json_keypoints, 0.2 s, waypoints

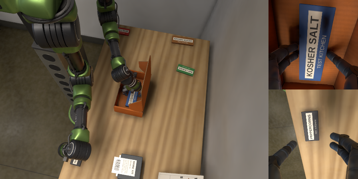R 96 -517 104, 0 0 -100, 100 -1 0, 73, tips 0 -46 145, 12 45 147, -12 45 146. L 304 -100 20, 0 0 -100, 100 -2 0, 63, tips 0 39 145, 12 -41 146, -12 -41 146. Base. Camera 388 -615 1200, -7 42 -91, 98 21 2
{"right": {"points": [96.2, -517.1, 223.6, 49.5, -516.7, 103.6, 142.9, -517.4, 103.6], "thumb": [0.0, -45.7, 145.3], "index": [11.5, 45.1, 146.5], "middle": [-11.5, 44.5, 146.5]}, "left": {"points": [304.3, -100.3, 140.0, 345.6, -100.9, 19.9, 262.8, -99.5, 20.0], "thumb": [0.0, 38.9, 144.6], "index": [11.5, -41.2, 146.4], "middle": [-11.5, -41.0, 146.4]}, "base": [0.0, 0.0, 0.000]}

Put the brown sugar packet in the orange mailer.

{"right": {"points": [96.1, -517.1, 223.6, 49.4, -516.7, 103.6, 142.9, -517.5, 103.6], "thumb": [0.0, -46.0, 145.3], "index": [11.5, 45.4, 146.5]}, "left": {"points": [303.0, -100.1, 169.5, 344.6, -100.8, 49.4, 261.2, -99.3, 49.5], "thumb": [0.0, 40.9, 144.6], "index": [11.5, -40.2, 146.4], "middle": [-11.5, -40.0, 146.4]}, "base": [-0.2, -0.1, 0.000]}
